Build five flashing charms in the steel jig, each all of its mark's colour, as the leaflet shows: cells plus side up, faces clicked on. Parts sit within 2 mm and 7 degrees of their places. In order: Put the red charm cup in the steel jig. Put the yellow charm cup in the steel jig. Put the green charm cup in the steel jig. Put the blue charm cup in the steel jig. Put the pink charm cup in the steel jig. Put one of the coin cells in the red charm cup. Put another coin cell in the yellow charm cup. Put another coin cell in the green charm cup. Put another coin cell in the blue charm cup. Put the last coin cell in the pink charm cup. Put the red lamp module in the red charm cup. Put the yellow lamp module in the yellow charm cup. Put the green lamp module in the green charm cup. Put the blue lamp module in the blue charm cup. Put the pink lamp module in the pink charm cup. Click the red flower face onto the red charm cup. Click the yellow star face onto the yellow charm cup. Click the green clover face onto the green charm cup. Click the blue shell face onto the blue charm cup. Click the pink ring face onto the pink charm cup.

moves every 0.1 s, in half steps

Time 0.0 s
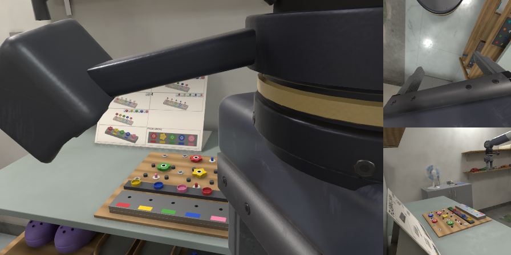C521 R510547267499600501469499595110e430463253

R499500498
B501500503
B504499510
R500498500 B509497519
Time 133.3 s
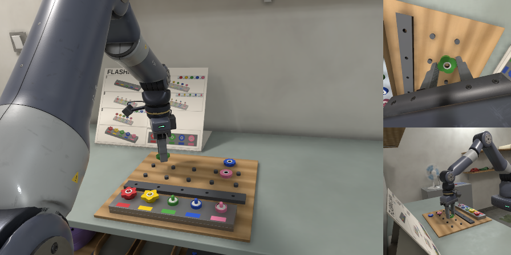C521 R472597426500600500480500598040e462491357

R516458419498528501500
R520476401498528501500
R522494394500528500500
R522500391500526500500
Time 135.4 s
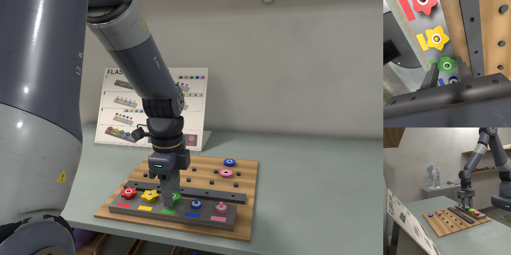C521 R482601381500600500528500596040e467473334

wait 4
R500500500
hold
hold
R500508500
R500514500
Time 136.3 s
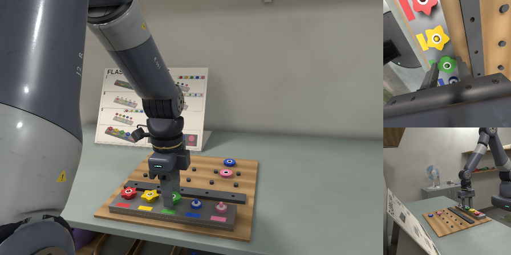C521 R482602381500600499528501596040e467473335

R500518500
R500522500
R498522501
hold
hold
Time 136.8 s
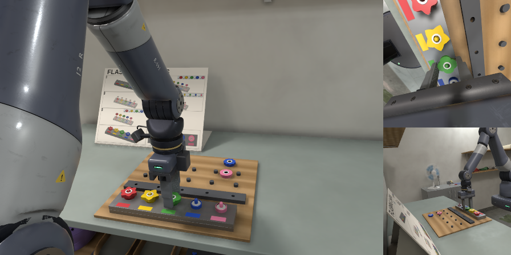C521 R482602381500600500528500596040e467473335

R500512500
R500502500
R500494500
R500490500
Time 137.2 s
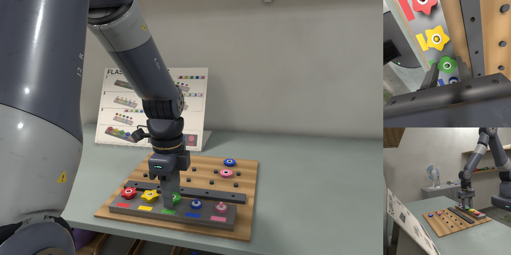C521 R482602381500600499528501596040e467473334

R500490500
R500494500500502500500
hold
R500500500500500500500
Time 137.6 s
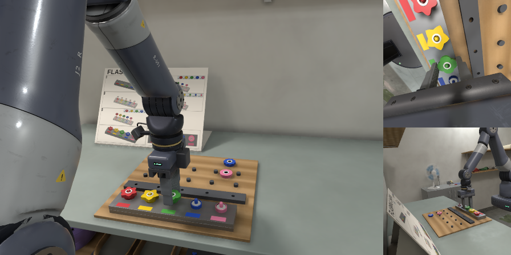C521 R482600381500600499529501596040e467473334

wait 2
R500504497
R500508497
R500508497
hold
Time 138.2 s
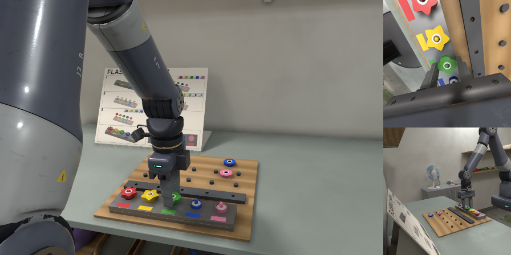C521 R482602381500600499529501596040e467473334

hold
hold
R500500500500500500510
R500500500500500500508
hold
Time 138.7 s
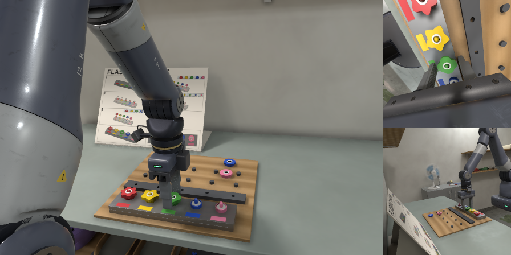C521 R482602381500600499529501596048e467473335

hold
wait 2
R500488497500500500497
R502476499500498500500
R509466508500484500500
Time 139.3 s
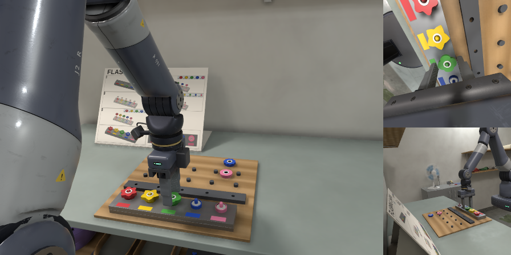C521 R482599381500600499528501596045e466472333

R519462523500470500500
R533470540500464500500
R543484553500464500500
R550494560500464500500
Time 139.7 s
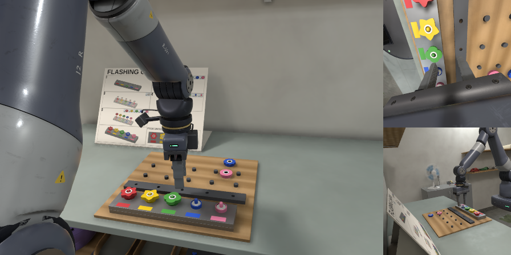C521 R488593389500600499504501600045e468473334

R551496565502464499500
R551498565502464499500
R551498565500462500500
R552500563500464500500
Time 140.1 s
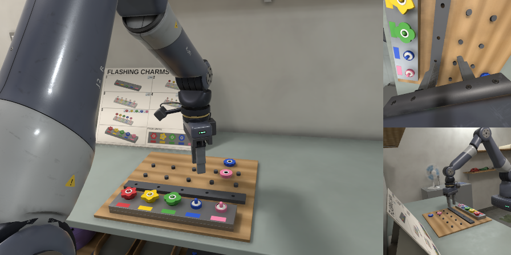C521 R498593402500600500479500598045e474480343

R552498563502464499500
R549498563502464499500
R551498565500464500500
R552502563501462502500
